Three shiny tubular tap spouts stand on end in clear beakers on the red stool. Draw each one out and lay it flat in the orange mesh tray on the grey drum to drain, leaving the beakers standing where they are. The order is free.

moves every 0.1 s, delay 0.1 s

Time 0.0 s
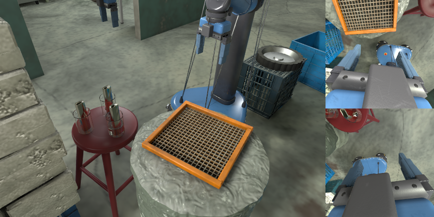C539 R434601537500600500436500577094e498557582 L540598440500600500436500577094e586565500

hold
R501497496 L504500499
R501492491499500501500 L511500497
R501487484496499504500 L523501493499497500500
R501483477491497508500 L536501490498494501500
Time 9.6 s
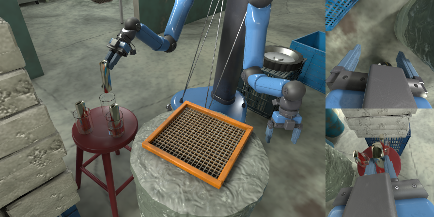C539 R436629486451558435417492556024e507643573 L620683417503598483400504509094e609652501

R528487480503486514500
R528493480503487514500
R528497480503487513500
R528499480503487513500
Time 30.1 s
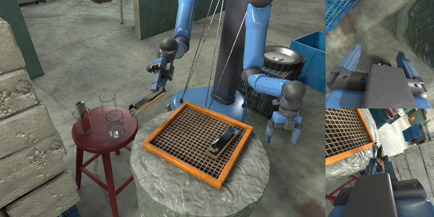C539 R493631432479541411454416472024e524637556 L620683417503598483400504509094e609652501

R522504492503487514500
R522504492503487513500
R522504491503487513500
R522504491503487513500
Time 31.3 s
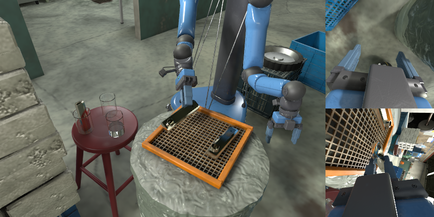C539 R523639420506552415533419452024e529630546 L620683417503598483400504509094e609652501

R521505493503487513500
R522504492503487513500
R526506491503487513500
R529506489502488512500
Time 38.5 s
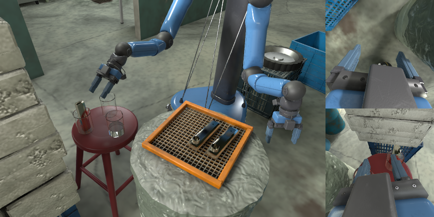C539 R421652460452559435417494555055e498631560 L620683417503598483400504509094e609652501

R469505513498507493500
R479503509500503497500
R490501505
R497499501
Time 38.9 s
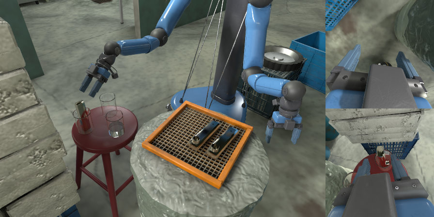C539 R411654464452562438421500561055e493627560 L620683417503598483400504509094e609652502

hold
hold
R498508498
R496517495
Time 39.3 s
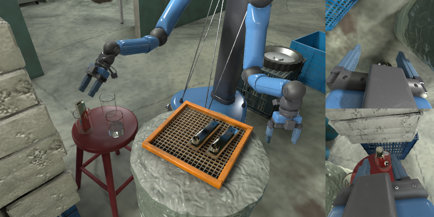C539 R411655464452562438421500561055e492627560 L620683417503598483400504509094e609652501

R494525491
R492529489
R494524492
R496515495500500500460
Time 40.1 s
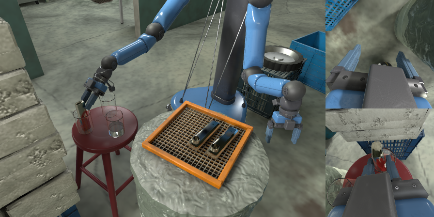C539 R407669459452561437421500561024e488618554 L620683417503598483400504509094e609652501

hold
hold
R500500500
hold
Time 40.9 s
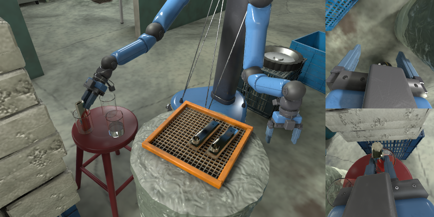C539 R407668459452562438421500561024e488618555 L620683417503598483400504509094e609652501

R499463499
R500450500
R500444500
R502445499
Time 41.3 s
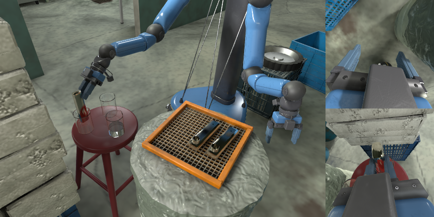C539 R407649459452562438421500561024e489619555 L620683417503598483400504509094e609652501

R513452495500496505500
R524461491501491509500
R528476490502489512500
R527487491503488513500
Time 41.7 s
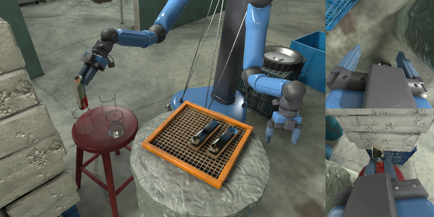C539 R416633456452558434415489552024e492622554 L620683417503598483400504509094e609652501

R527494491503487513500
R525496491503487514500
R526498491503487514500
R526499491503487513500
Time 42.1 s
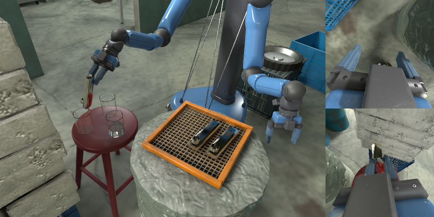C539 R427631452454552428411469533024e498627556 L620683417503598483400504509094e609652501

R526500491503487513500
R526500492502487513500
R526502492503487513500
R526501491503487513500
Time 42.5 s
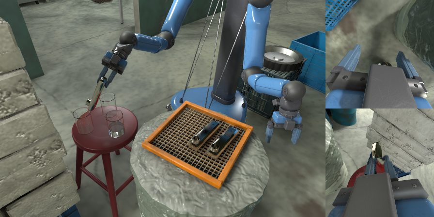C539 R439632448460548422414450513024e503631557 L620683417503598483400504509094e609652501

R526501492503487513500
R526501492503487514500
R526502492503487514500
R526502492502487513500
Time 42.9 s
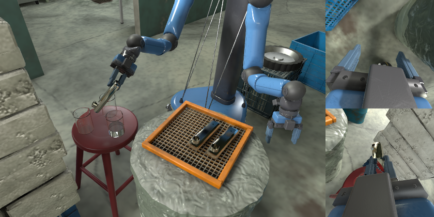C539 R450633444467544417426433494024e508634558 L620683417503598483400504509094e609652501

R527502492503487513500
R526502493503487513500
R526501492503487513500
R526502492503487513500
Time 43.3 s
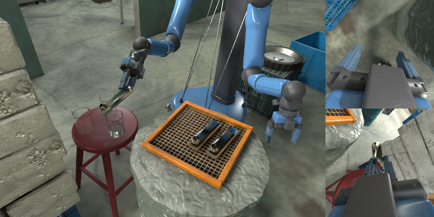C539 R462635441476543413444421477024e511636559 L620683417503598483400504509094e609652501

R527502493503487513500
R527502493502487514500
R526502493502488514500
R527502493503488513500
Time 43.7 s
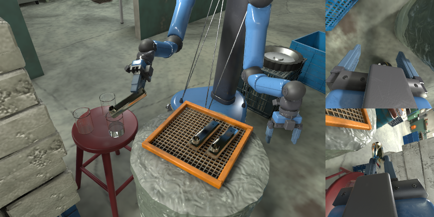C539 R474636437484543411467413464024e514637558 L620683417503598483400504509094e609652501

R527502493503487513500
R526502493503487513500
R526503493503487513500
R526502493503487513500
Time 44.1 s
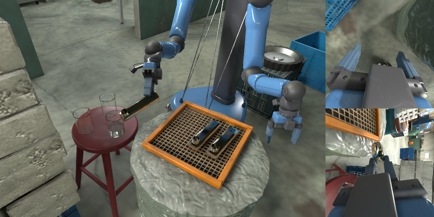C539 R486638434493546411493411455024e517636557 L620683417503598483400504509094e609652501

R526503493503487514500
R526503493503487514500
R526503493502487513500
R526502493502488513500
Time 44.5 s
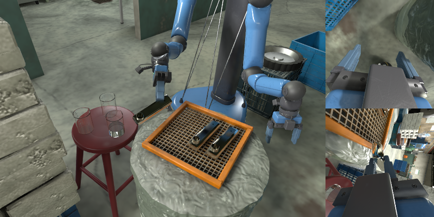C539 R497640430501550413521415452024e520635554 L620683417503598483400504509094e609652501

R527503494503488513500
R526503494503487513500
R526502493503487513500
R526502493503488513500
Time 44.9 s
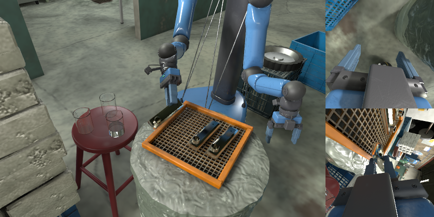C539 R509641427508555417546424454024e523633550 L620683417503598483400504509094e609652501

R531504492502488513500
R535504491502489511500
R530503492501493507500
R521501495500497503500
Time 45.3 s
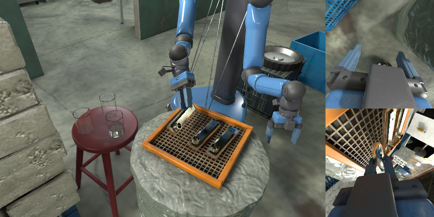C539 R523644423511560421564435460024e528630546 L620683417503598483400504509094e609652501

R511499498
R503499500
R500499500499499500500
R500499500
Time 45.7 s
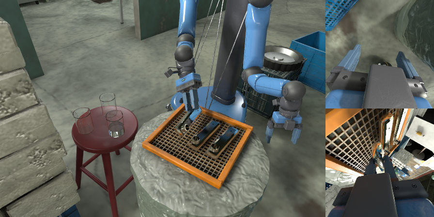C539 R526644422512560421565435461024e529629546 L620683417503598483400504509094e609652502

hold
hold
hold
hold
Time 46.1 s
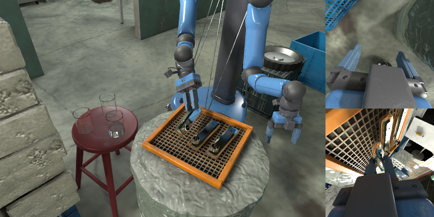C539 R526644422512560421565435461024e529629546 L620683417503598483400504509094e609652501

R500498501
hold
hold
hold
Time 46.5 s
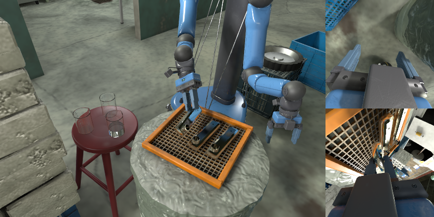C539 R526644423512560421565435461024e529629546 L620683417503598483400504509094e609652501

R500506500
R500512500
R500515500
R500514500
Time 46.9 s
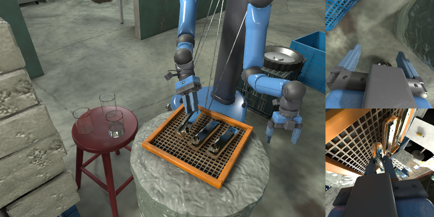C539 R526649422512560421565435461024e529630546 L620683417503598483400504509094e609652501

R500511501
R500507501500501500520
hold
hold
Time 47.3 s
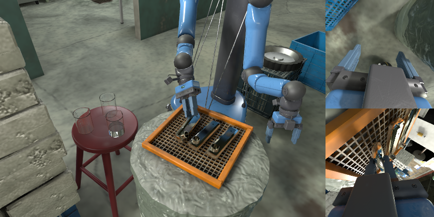C539 R526652422511560421565435460024e529631547 L620683417503598483400504509094e609652501

R500501500
hold
hold
hold
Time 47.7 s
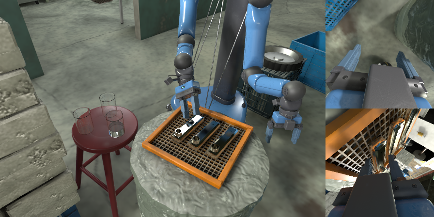C539 R526652422511560421565435460044e529631547 L620683417503598483400504509094e609652501

R497500502
R494500504
R493500504
R494499504
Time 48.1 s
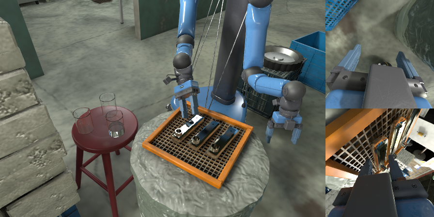C539 R524652424511560421565435460044e528632548 L620683417503598483400504509094e609652501

R496499502
hold
hold
hold
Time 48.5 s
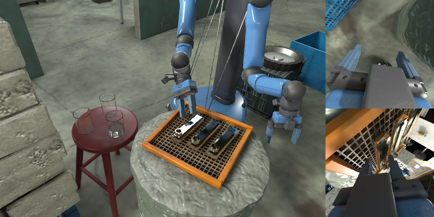C539 R523652424511560421565435460044e528632548 L620683417503598483400504509094e609652501

R500491501
R500481501
R500468504
R499458508500500500540
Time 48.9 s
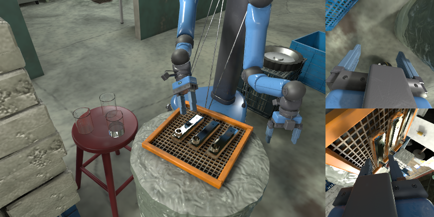C539 R523644425511560421565435460044e528631548 L620683417503598483400504509094e609652501

R497455516500500500540
R497459522501499500540
R498471519501499500540
R498482512500500500540
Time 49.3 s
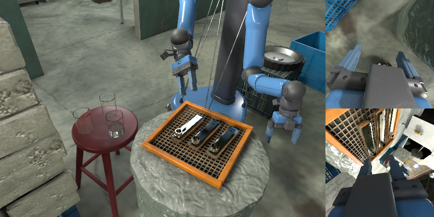C539 R522627433512560421565436460061e527631548 L620683417503598483400504509094e609652501

R499492506500500500533
hold
hold
hold
